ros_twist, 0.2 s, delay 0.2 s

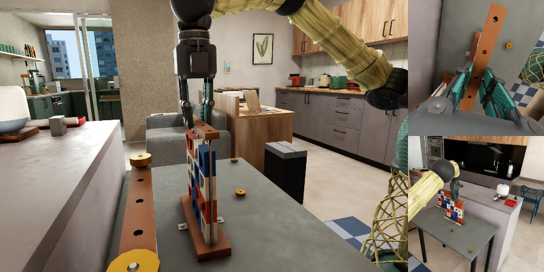R 877 -314 268, 0 0 -100, -94 35 0, 25. Base. Camera 1145 106 350, -55 -80 -24, -82 57 -3

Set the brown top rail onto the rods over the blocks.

twist: {linear: {x: 0.001, y: -0.006, z: -0.030}, angular: {x: 0.13, y: 0.07, z: 0.00}}
gripper: {position: 0.017}
cmd_vel: {linear: {x: 0.000, y: 0.000}, angular: {z: 0.00}}
